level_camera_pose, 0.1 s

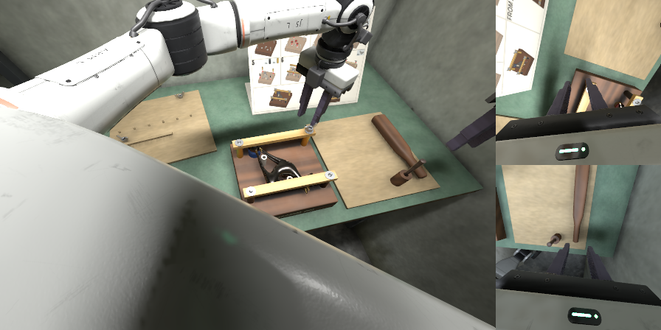R 524 377 289, 0 100 0, 98 0 18, 44. L 174 411 410, 0 100 0, 62 0 -78, 39. Base. Head 28 59. Camera 540, 0 86 51, 100 0 0
R631594322500600500598500518044 L544603352500600500562500422039 B500500500 E500500

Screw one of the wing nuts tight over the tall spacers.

L543603346500600500574500433040
